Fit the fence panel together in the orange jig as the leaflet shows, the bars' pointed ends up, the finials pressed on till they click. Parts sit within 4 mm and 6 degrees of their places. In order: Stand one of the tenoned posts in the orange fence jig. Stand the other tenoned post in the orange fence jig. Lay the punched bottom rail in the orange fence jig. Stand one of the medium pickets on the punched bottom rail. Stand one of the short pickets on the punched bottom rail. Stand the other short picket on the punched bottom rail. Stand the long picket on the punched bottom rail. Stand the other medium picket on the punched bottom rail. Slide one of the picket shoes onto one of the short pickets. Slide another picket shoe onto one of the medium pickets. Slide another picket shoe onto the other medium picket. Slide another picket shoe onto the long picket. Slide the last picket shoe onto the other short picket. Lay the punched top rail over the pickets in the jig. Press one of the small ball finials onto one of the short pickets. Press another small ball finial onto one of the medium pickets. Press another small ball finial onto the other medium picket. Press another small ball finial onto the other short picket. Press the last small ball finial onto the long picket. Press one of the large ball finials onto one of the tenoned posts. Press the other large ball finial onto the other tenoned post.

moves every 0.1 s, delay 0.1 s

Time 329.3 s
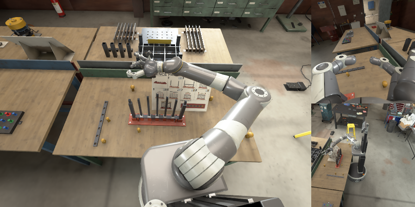C558 R457652402403521509513520597035t500469658i530625657m500528661r470623659e603628333 E490558

R456526467503479484500e458470538
R458528465504480483500e453469535
R460530464505482483500e450466531
R460531463506483483500
R461532463506485483500
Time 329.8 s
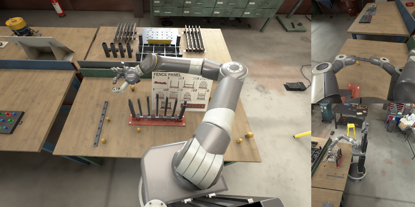C558 R433668382416549476480514597035t500469658i530625657m500528661r470623659e579613353 E490558

R461531462506487483500
R460531462507488483500
R460531462507490484500e429474509
R461532461508492485500
R465532459508493485500
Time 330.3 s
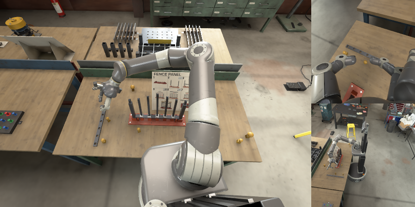C558 R412687361442574466462513592035t500469658i530625657m500528661r470623659e544597363 E490558

R469531457509494486500
R473530456510495486500e430480484
R479529453510496486500e433483479
R484529452510497487500
R488530454511497487500e437489470
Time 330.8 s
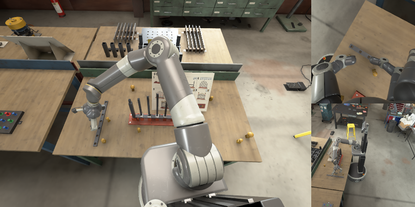C558 R397704337468591474455510589035t500469658i530625657m500528661r470623659e505587357 E490558

R490531458512497487500e440497468
R492533464512498487500e440502464
R494536472512499487500
R496535481511499488500
R498527490509499491500
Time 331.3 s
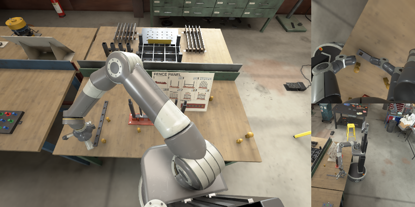C558 R393724318493599493453503588035t500469658i530625657m500528661r470623659e472587339 E490558

R499517497506500495500
R500507500503500498500
hold
hold
hold
R501508500
